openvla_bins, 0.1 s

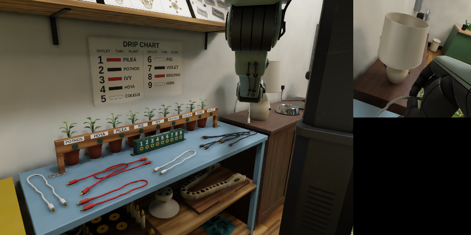R 433 -242 1273, -21 82 53, 82 -15 56, 0, tips 22 46 128, 25 64 131, 8 54 76, -14 52 67. Base. Camera 1263, 1 -96 -28

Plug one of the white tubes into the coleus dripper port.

128 124 128 128 128 128 0 128 128 128 128 128 128 128 128 128 128 128 128 128 128 128
